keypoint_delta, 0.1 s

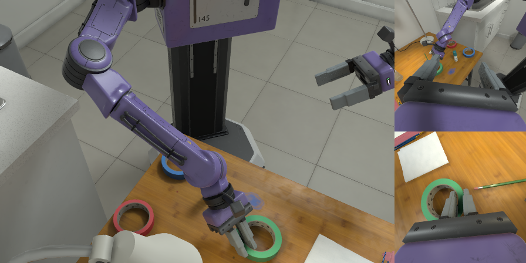R 110 849 379, 45 73 -52, -76 0 -65, 18. L 287 600 626, -91 38 -15, -5 25 97, 94. Camera 887, 0 76 65, 100 0 0

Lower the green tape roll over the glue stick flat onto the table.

R491453507490500493518500515 L500500501
